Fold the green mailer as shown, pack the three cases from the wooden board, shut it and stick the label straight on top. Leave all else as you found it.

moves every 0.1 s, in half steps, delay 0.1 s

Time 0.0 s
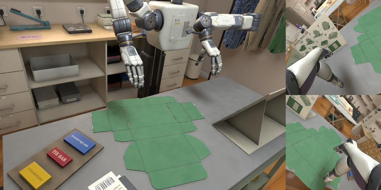C532 R499595433500600500553500415096t515488623i521606624m504606625r487607622l472604602e458490506 L589592473500600500448500585096t515512623i521394624m504394625r487393622l472396602e654539525

hold
B500496496
B500487485
B500473470
B501459455
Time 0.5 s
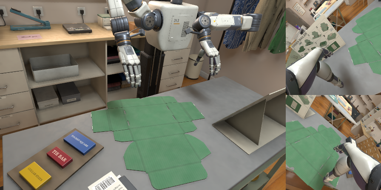C532 R490594433499600500549500413096t515488623i521606624m504606625r487607622l472604602e451490507 L582592469499600500451500587096t515512623i521394624m504394625r487393622l472396602e647539518

B503448444
B505440435
B508436430
B512437430
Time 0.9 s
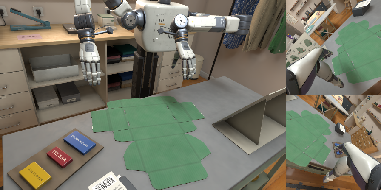C532 R443595432500600500532500405096t515488623i521606624m504606625r487607622l472604602e420491512 L540592451500600500468500595096t515512623i521394624m504394625r487393622l472396602e614539487

B514441434
B515447439
B514458450
B512469462
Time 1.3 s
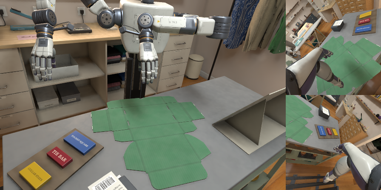C532 R401596435501600500515500401096t515488623i521606624m504606625r487607622l472604602e393491519 L499592437500600500485500599096t515512623i521394624m504394625r487393622l472396602e580539459

B508482477
hold
hold
hold
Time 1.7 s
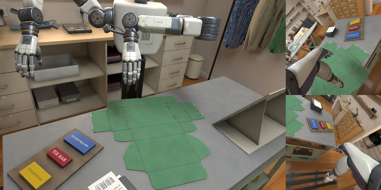C532 R393595437500600500511500401096t515488623i521606624m504606625r487607622l472604602e387491520 L491592434500600500489500599096t515512623i521394624m504394625r487393622l472396602e572539454

hold
hold
hold
hold
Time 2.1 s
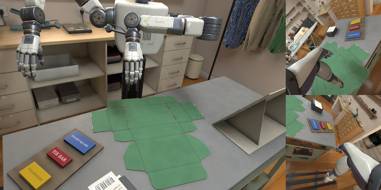C532 R393595437500600500511500401096t515488623i521606624m504606625r487607622l472604602e388490520 L491592435500600500489500599096t515512623i521394624m504394625r487393622l472396602e572539454

hold
L533498482494514498500
L561498460491528496500
L580498447487536493500
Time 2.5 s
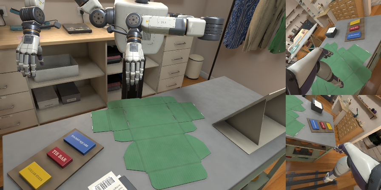C532 R393595437500600500511500401096t515488623i521606624m504606625r487607622l472604602e388490520 L495592432501600498494502600096t515512623i521394624m504394625r487393622l472396602e574539454

L584498445487536493500
L582498448486536495500e602506546
L580498449486536495500e602506553
L578498450487536493500
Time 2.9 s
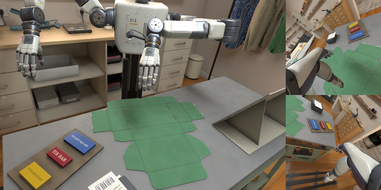C532 R393595437500600500511500401096t515488623i521606624m504606625r487607622l472604602e387491520 L513591420503599487523512597096t515512623i521394624m504394625r487393622l472396602e600541464

L580496447487536493500
L581498445489536495500
L583498446488536496500
L580498449486536495500
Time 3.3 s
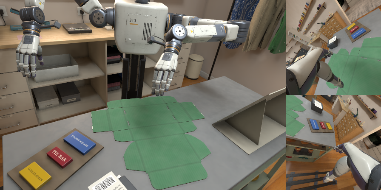C532 R393595437500600500511500401096t515488623i521606624m504606625r487607622l472604602e387491520 L527591410503598480544517588096t515512623i521394624m504394625r487393622l472396602e612543472

L582498448486536495500e550502553
L582498448487536493500
L583496446487536493500
L582498448486536495500
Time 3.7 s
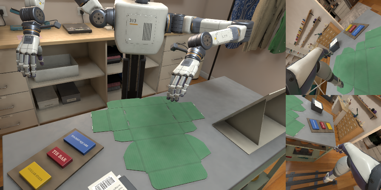C532 R393595437500600500511500401096t515488623i521606624m504606625r487607622l472604602e388491520 L545590398501595470567522571096t515512623i521394624m504394625r487393622l472396602e623544484

L575498450486534495500
L550498467491524496500
L519500487
L501500498
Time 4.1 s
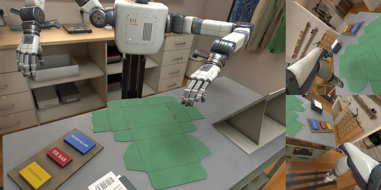C532 R393595437500600500511500401096t515488623i521606624m504606625r487607622l472604602e388491520 L556590391497593464578524557096t515512623i521394624m504394625r487393622l472396602e625547487

hold
hold
hold
hold
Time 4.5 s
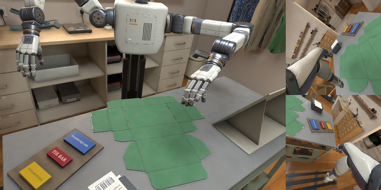C532 R393595437500600500511500401096t515488623i521606624m504606625r487607622l472604602e388491520 L555590391497593464578524557096t515512623i521394624m504394625r487393622l472396602e625547487

L499502502
L499502502
hold
hold
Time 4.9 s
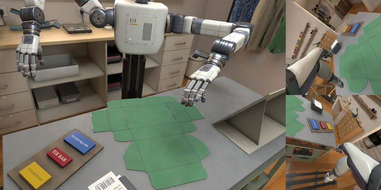C532 R393595437500600500511500401096t515488623i521606624m504606625r487607622l472604602e388491520 L555590392497593464578524557096t515512623i521394624m504394625r487393622l472396602e625547487

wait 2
R499500494497500498500
R498500489493500495500
R497500483489498495500
R498500479487498493500
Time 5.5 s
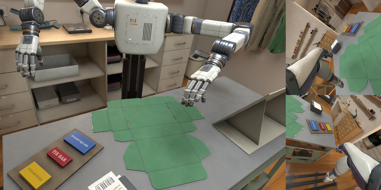C532 R393595436502600497511497401096t515488623i521606624m504606625r487607622l472604602e386492521 L555590392497593464578524557096t515512623i521394624m504394625r487393622l472396602e625547487

R497500473484498491500 L500500500
R496500468481500492500e463540508
R495502462478500489500e458550507
R496504458477500488500
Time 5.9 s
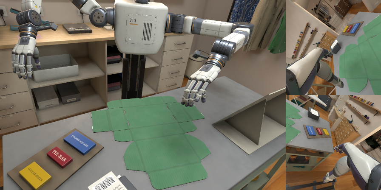C532 R392595429508598484512483402096t515488623i521606624m504606625r487607622l472604602e377501524 L555590392497593464578524557096t515512623i521394624m504394625r487393622l472396602e625547487

R498508452474500489500
R500508446473502490500
R502512442474502489500
R507514439475504490500e457600489
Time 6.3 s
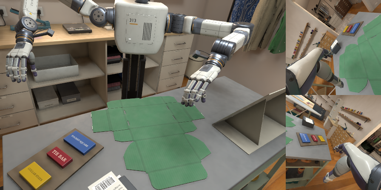C532 R393596418516593467509465407096t515488623i521606624m504606625r487607622l472604602e367518524 L555590392497593464578524557096t515512623i521394624m504394625r487393622l472396602e625547487

R515520434477504491500e461608479
R523522430479504492500e469612468
R532526427482502494500e476612461
R547528423485500494500e484618450
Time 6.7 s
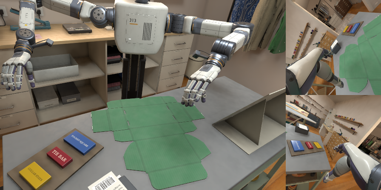C532 R397600403520586453504452413096t515488623i521606624m504606625r487607622l472604602e361539519 L555590392497593464578524557096t515512623i521394624m504394625r487393622l472396602e625547487

R563530422489498495500
R580526419491494496500
R596524421494492501500e519600418
R610518422496488502500
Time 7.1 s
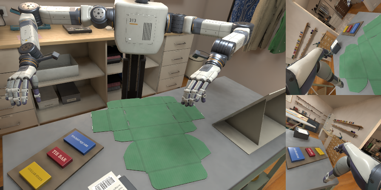C532 R412606388524583450506447416096t515488623i521606624m504606625r487607622l472604602e362561505 L555590392498593464578524557096t515512623i521394624m504394625r487393622l472396602e625547487

R622510425498484506500
R630508431500480510500e553566398
R637498439502478514500e562552397
R642492446503474517500e571544398
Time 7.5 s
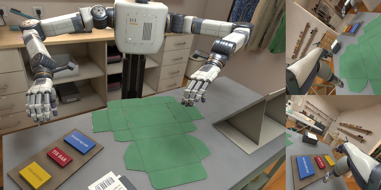C532 R437608374526584453519448417096t515488623i521606624m504606625r487607622l472604602e372574484 L555590392498593464578524557096t515512623i521394624m504394625r487393622l472396602e625547487

R640486455502472521500e575528401
R640480465503468524500e580516405
R641474475503466527500e580500412
R634470488500464527500e581494421
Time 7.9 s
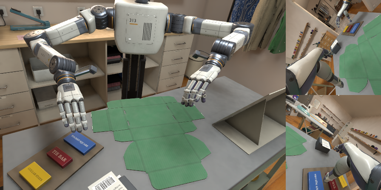C532 R462605367523589460541454421096t515488623i521606624m504606625r487607622l472604602e383578469 L555590391498593464578524557096t515512623i521394624m504394625r487393622l472396602e625547487

R627466498499464526500e580488429
R621464506499462526500e577480437
R609464512498462523500e574476445
R600464518498464520500
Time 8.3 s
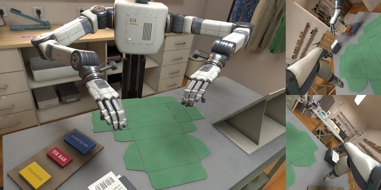C532 R489598367515592465570465438096t515488623i521606624m504606625r487607622l472604602e403574452 L555590391498593464578524557096t515512623i521394624m504394625r487393622l472396602e625547487

R588468521496468519500
R575472522497470518500
R560476519498474513500
R547480517497480510500
